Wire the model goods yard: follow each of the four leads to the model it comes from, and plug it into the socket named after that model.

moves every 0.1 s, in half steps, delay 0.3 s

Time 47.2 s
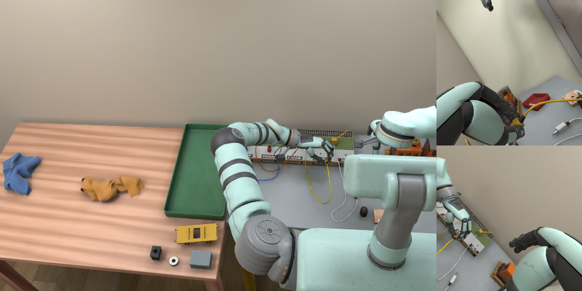C550 R579727429500600500512500599081t513490603i518589604m503590605e648664392 L559779459552581473415552490008t513471604i518451605m504450605e483711425

L520500504478474488500t501490497
L520500504478474488500t501491497i499506498
L519500505478474488500m500503499
L519498509478474488500
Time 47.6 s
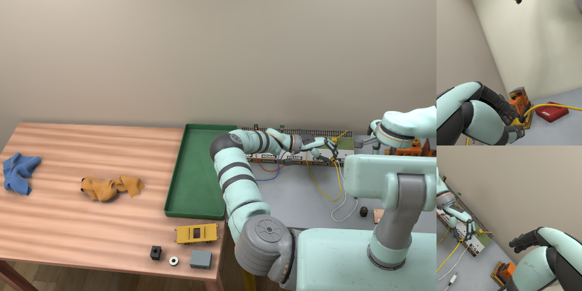C550 R579727428500600500512500599081t513490603i518589604m503590605e648664392 L563779460565569469425555464008t513471604i518451606m504450605e482716424

L516498511478472486500
L514500511478472486500
L514500511480472488500t502489497i500507497m500503498
L514498515480472488500t501491497
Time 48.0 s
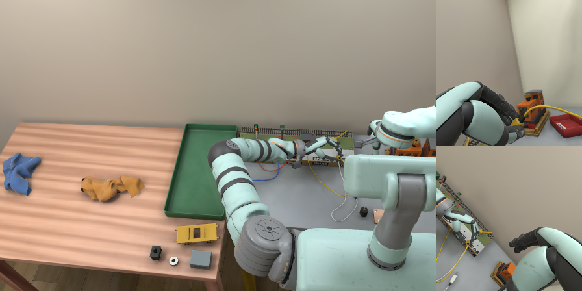C550 R579727428500600500512500599081t513490603i518589604m503590605e648664392 L568779462577557472439553441008t513471604i518451606m504450605e480721423

L514498515480472488500t502490497
L511498516480472488500t501489497
L511498516482472489500t502485495i499509497m500504499
L509500516482470487500t502486495i499508497e499542484
